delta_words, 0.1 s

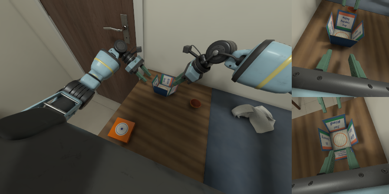R 156 345 365, -44 86 25, 48 0 88, 30. L 6 388 445, 70 62 -36, -46 1 -89, 45. Base. Camera 446, 0 80 61, 100 0 0

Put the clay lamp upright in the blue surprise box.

R right 22 down 5 near 21 tipnear 1 cw 9 open 14 L near 1 tipaway 0 open 33 B500500500
